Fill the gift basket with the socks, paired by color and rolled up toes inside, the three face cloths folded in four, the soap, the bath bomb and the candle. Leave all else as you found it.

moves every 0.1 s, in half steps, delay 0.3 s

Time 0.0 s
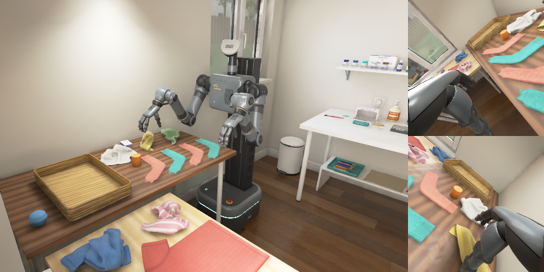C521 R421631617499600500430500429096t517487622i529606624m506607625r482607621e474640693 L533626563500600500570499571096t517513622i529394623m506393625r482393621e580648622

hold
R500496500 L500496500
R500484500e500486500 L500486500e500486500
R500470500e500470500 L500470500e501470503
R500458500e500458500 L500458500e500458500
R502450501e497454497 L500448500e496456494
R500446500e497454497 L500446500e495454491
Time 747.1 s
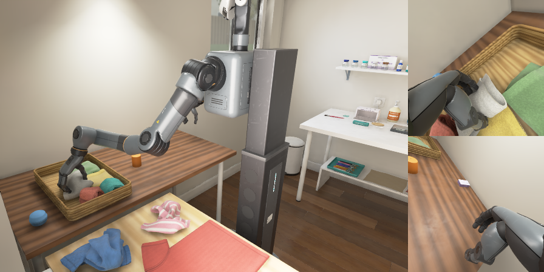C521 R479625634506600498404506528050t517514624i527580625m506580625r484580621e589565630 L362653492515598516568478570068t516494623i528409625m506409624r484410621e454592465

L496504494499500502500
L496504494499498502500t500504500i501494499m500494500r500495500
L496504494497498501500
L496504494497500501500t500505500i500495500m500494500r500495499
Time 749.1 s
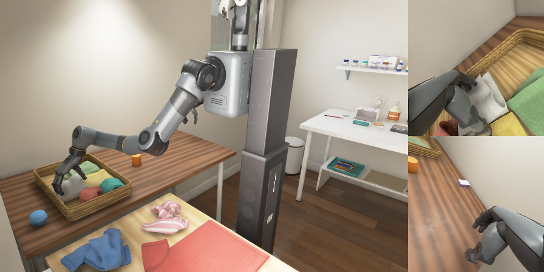C521 R479626634506600498404507528050t517514624i527580625m506580625r484580621e589565630 L359651489511599511569484571092t516507623i529398624m506397624r483399621e454591464

L501452503496510505500
L501450503496512505500
L501450503496512505500
L499450502496512505500
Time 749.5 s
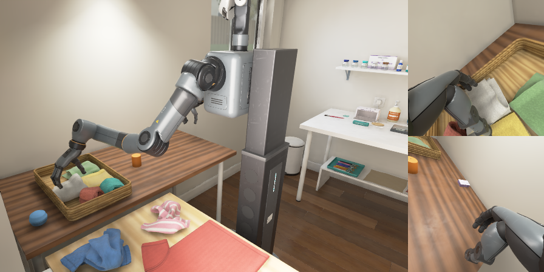C521 R479625634506600498404507528050t517514624i527580625m506580625r484580621e589565630 L359642490509599509572488568091t516507623i528400625m506399624r483400621e455590461

L499458502497516503500t500499500i500501500m500501500r500501500
L497474503497524503500
L495486502499530502500e501486470
L493490502499532502500m500501500
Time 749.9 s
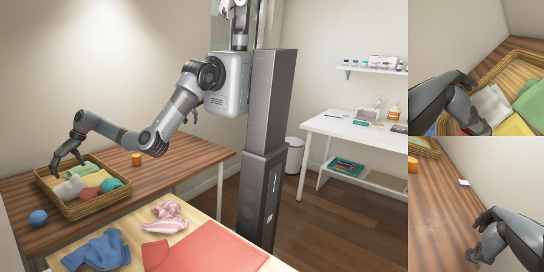C521 R479625634506600498404507528050t517514624i527580625m506580625r484580621e589565630 L359632490506600506578492562091t516507623i528400625m506399624r483400621e455589458

L493490502499532502500t500499500i500501500m500501500r500501500
L493490502501532503500
L493490502501532503500m500501500r500501500
L493488502499532502500
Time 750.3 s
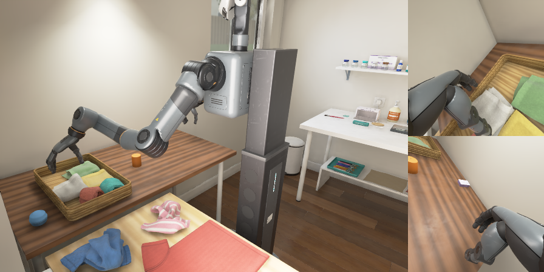C521 R479625634506600498404507528050t517514624i527580625m506580625r484580621e589565630 L358629490505600503591494541088t517505623i528401625m506401624r483401621e455586452

L494490500499532502500t500499500i500501500m500501500r500501500
L494490500499532502500
L495490502499532502500t500498500i500499500m500501500r500501500
L495490502501532503500t500499500i500500499r500501500
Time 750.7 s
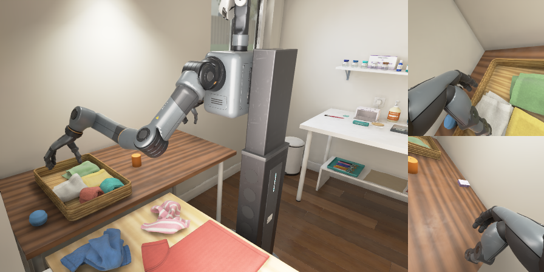C521 R479625634506600498404507528050t517514624i527580625m506580625r484580621e589565630 L356627491505600501598495521086t517505623i528402625m506401624r483401621e456584448

L493490502501532503500i500501500m500502500r500501500
L491492501501534503500
L491494501501534503500i500501500r500501500
L493496502501534503500
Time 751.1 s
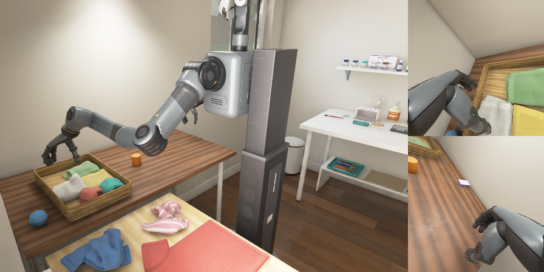C521 R479625634506600498404507528050t517514624i527580625m506580625r484580621e589565630 L355625491504600501600496496084t517503624i528403625m506402624r483402621e456581444

L493494502501534503500t500499500i500501500r500501500
L493494502501534503500
L493494502502536501500m500501500r500501500
L491494501500536500500
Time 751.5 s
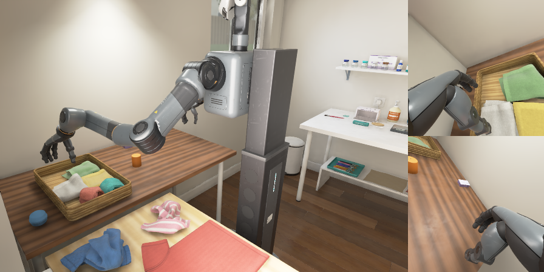C521 R479625634506600498404507528050t517514624i527580625m506580625r484580621e589565630 L353624491502600500596498470082t517503624i528404625m506404624r483403621e455577441

L491494501499534502500i500501500r500501500
L493496502501534503500
L493496502501530503500
Le489486500
